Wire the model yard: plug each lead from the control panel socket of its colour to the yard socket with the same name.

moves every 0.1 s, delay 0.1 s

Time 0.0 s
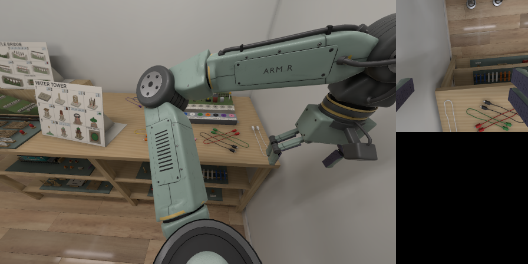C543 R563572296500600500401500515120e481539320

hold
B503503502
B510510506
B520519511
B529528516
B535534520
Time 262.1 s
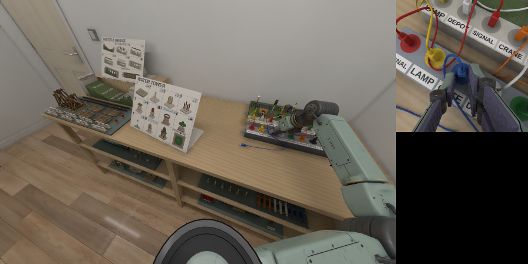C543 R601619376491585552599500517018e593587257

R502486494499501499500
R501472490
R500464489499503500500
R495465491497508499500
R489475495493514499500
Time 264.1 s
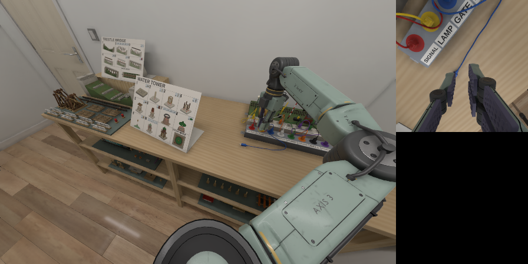C543 R575602367495599489528491405018e581556285

R486522496498528512500
R486521495499527512500
R489517496500522510500
R493511497500515506500
R496505499500507503500
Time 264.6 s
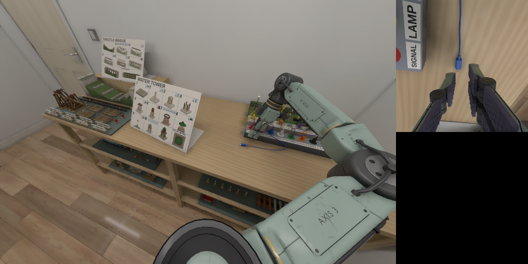C543 R567613364470595493482487402018e586565279

hold
hold
R500500500500500500500
hold
R500501500500500501500
R501502500500501503500
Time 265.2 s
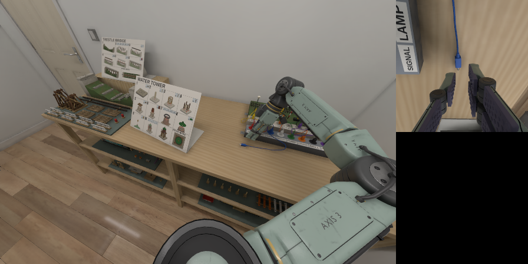C543 R566614364467594495476487404018e587566277

R501505500500501507500
R501510500500502514500
R502516501499503521500
R503519501499505525500
R502520500499505524500
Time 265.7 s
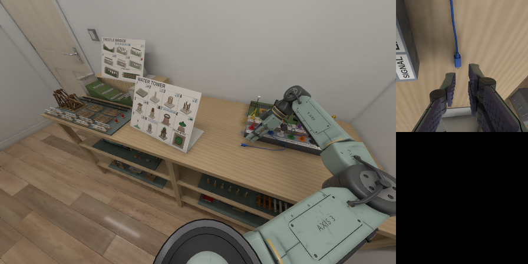C543 R567619364445584496476480405018e588574277

R501519500500504518500
R500517500500502511500
R500514500500501505500
R499511500
R496507501
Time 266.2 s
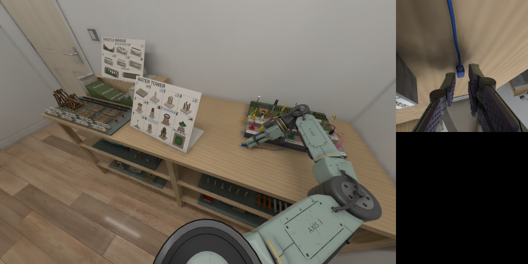C543 R567628364427568499477474406018e587588278

R494504501
R494502502
R495502501500500500482
R497501501
hold
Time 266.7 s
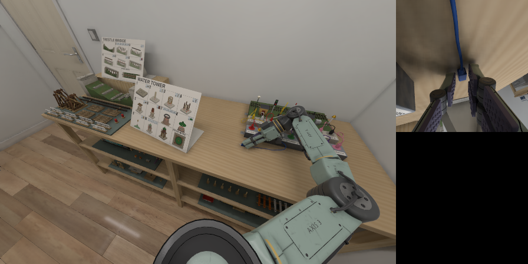C543 R565630365427568499477474406016e587589278

hold
hold
R500501500
hold
hold
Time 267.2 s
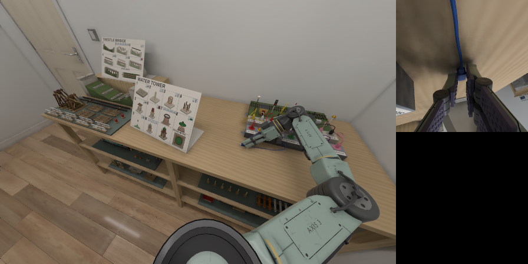C543 R565630365427568499477474406011e587589278

hold
hold
R500496500
R500488500
R501469500
R502451501500499499500
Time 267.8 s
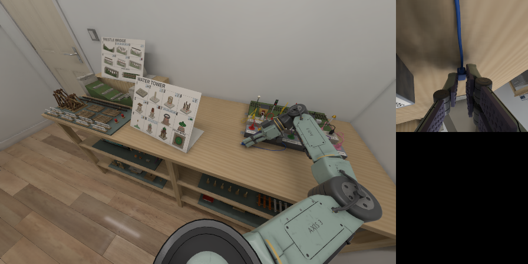C543 R565626365427568499477474406011e587588278

R508439504500496495500
R515437508499491489500
R524454513499486483500
R530470517500482477500e460453549
R535486518502481474500e458460546
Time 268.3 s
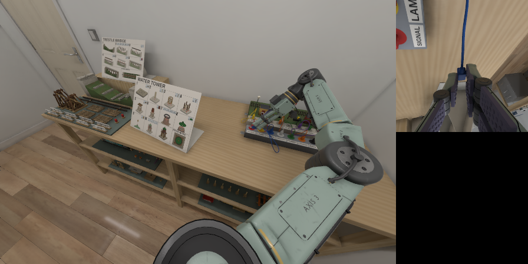C543 R573599369441580489487477404011e581569289

R537493517503481472500e461472537
R538499516504481472500e471483525
R538501517506481472500
R539502517507481473500
R540502516509481473500
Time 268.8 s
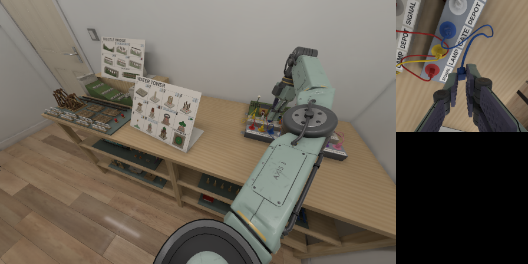C543 R591596378489598484511485402011e564555306

R540503516510482474500
R540503515511483475500
R540504515513483475500e523491468
R541504515514483475500e526498464
R542505515516483477500e526502463
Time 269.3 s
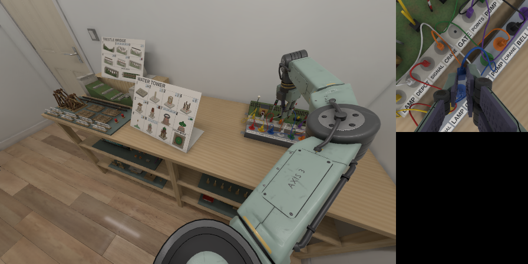C543 R611597386535593506536493407011e570549296

R540505514516484479500e526511465
R534507512515487482500e523515469
R527510510512490485500
R517518506508493491500
R507525502504496496500
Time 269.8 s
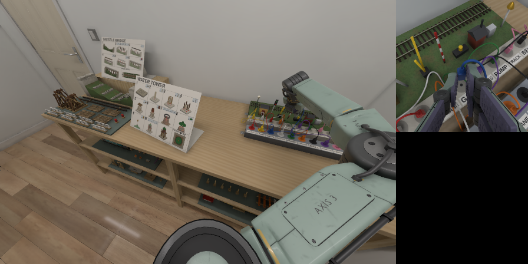C543 R628600392558573537555500416011e581553281

R503523500
R501515500
R500507500
hold
hold
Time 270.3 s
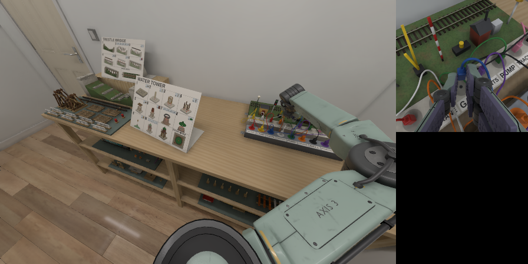C543 R630608393558571540557500418011e584557278

hold
R499507499
R498515499
R498520499
R499518499
R499515499
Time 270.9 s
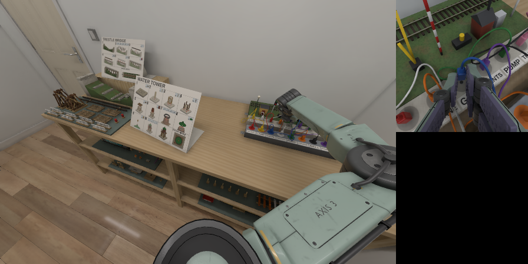C543 R629614392558571540556500417011e584559278

R500510500
R501508500498500503500
R501509500496500506500
R501511500494500509500
R500513500492500511500
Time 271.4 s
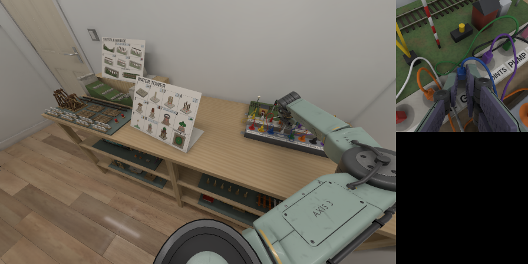C543 R629618393555574538557501418011e585562280

R500515500491500512500
R501516500492500511500
R501514500494501507500
hold
R501509499
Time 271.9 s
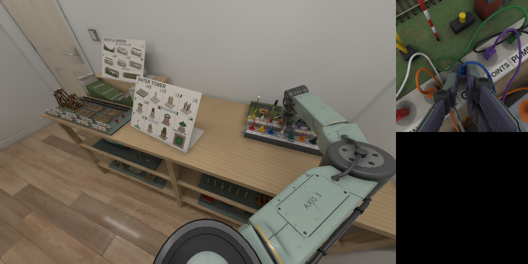C543 R629619393544584531556500417011e583565287

R501504499
R501503499
R501503499499500502500
hold
hold
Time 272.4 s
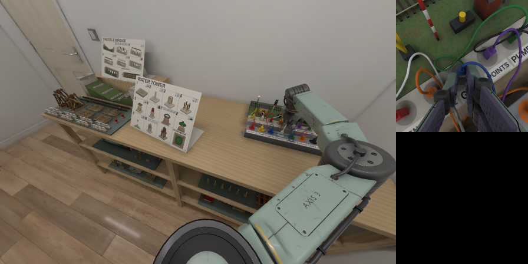C543 R629619393543585530557501418011e582564287

R500501500500500500500
hold
hold
hold
R500501500500500500510
R500501500500500500507
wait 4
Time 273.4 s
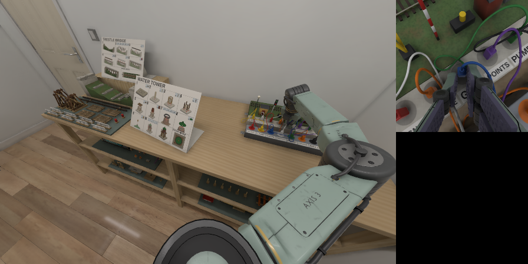C543 R629619393543585530557501418015e582564286

R500499500
R499496499
R497492497
R494480495499501501500
R491467493
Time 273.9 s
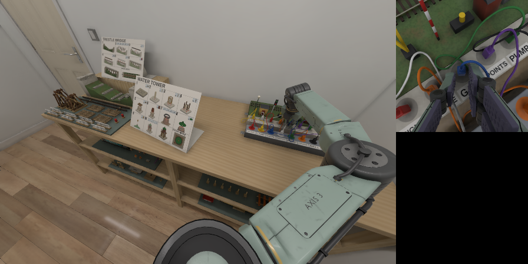C543 R628617392543585530556501417018e582563285

R491460491501498499500
R493461487502496497540
R493467477505491493540
R490477465508486490540e517485433
R488488453511482488540e522503413
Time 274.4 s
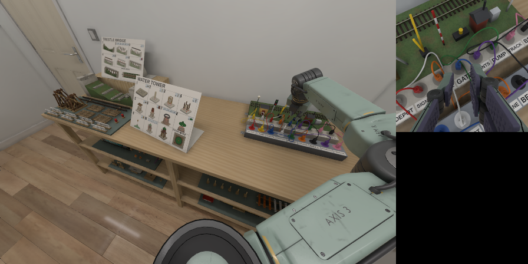C543 R624598383545581538563500423027e584552275

R487497449513480487540e517516407
R487503448516479488540e508522403
R486504448517478489540e498528403
R487503452516480491540e491534415
R488503457514482492540
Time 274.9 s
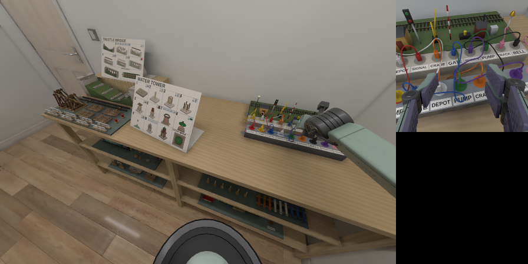C543 R617597357541557571586500450070e590559228

R492502471510487495540
R496502484506493498536
R498501494503496500500
hold
R500500500500500500500
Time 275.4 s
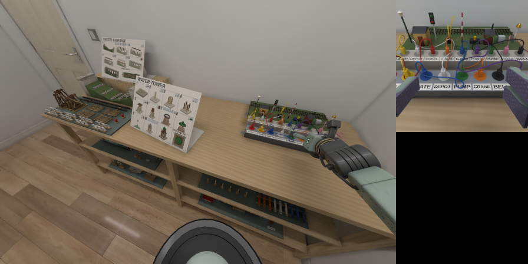C543 R614598346532544584594500465114e585570205

hold
hold
hold
hold
hold
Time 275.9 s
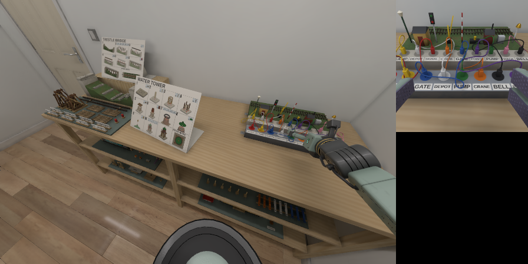C543 R614598346532544584593500464119e585570205

hold
hold
hold
hold
hold
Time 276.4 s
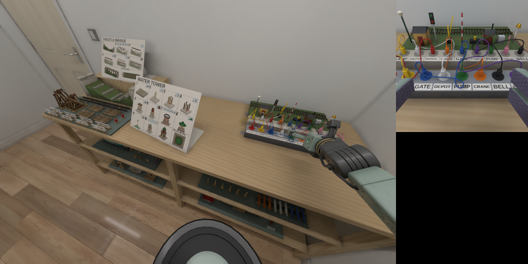C543 R614598346532544584593500464119e585570205

done
